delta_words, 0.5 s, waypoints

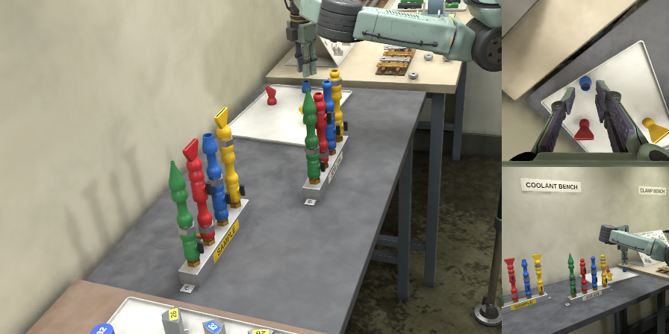R 89 654 1684, 0 100 0, 51 0 -86, 35. Base. Camera 717, -6 50 86, 99 12 0

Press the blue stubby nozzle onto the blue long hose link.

R left 1 down 42 near 1 tipaway 0 close 35 B500500500
